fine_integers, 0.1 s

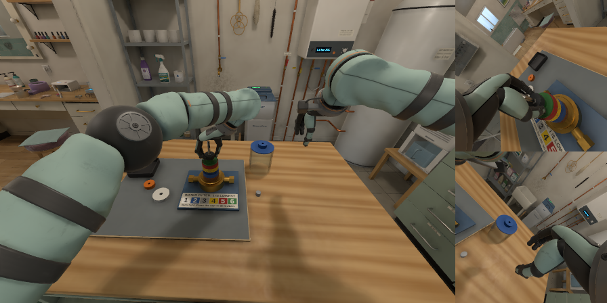R 569 -197 239, 0 0 -100, 100 0 0, 44, tips 12 11 104, 18 67 105, 3 68 105. L 596 70 150, -1 1 -100, -5 -100 -1, 24, tips 18 -22 104, 15 -61 106, 1 -54 105. Base. Head 1 28. Camera 155 1 487, 81 2 -59, 2 -100 0
56932,-19712,23911,-22171,-22244,-32,4406,1241,1066,10448,1808,6709,10526,311,6754,10479,59593,7008,15030,-31331,741,131,2355,1757,-2178,10429,1533,-6142,10574,77,-5446,10503,0,0,0,240,4954

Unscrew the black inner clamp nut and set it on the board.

57027,-19716,23867,-22177,-22249,-16,4435,1259,1128,10447,1806,6770,10526,315,6722,10476,59847,7065,15035,-31325,742,79,2550,1923,-2170,10371,1535,-6285,10476,176,-5641,10404,-10,-7,1,246,4955
